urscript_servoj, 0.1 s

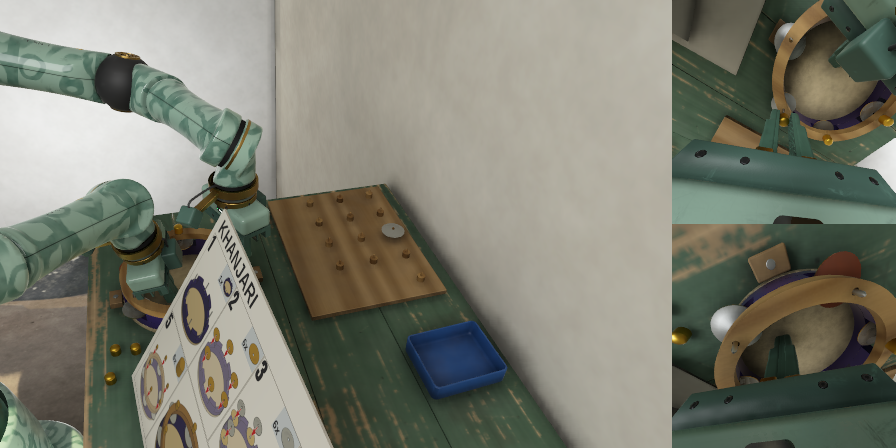R joints 90 -7 -107 72 -118 69 -133, 473 132 15, 15 22 -96, -32 93 16, 0. L joints 82 22 -73 69 112 -116 131, 583 155 88, 0 -1 -100, -75 66 -1, 14. Torso joints 331. Base. Camera 781 -471 676, -6 78 -62, 99 13 6
servoj([1.5710, -0.1154, -1.8673, 1.2610, -2.0632, 1.2052, -2.3291]) # right
rq_move(255) # right
servoj([1.4261, 0.3910, -1.2666, 1.2028, 1.9486, -2.0325, 2.2845]) # left
rq_move(223) # left
set_torso([0.331])
set_base([0.000, 0.000, 0.0000])

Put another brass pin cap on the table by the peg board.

servoj([1.5533, -0.1218, -1.8765, 1.2424, -2.0647, 1.1970, -2.3344]) # right
servoj([1.4268, 0.3881, -1.2656, 1.1947, 1.9494, -2.0333, 2.2801]) # left
rq_move(255) # left
set_base([0.000, 0.000, -0.0004])
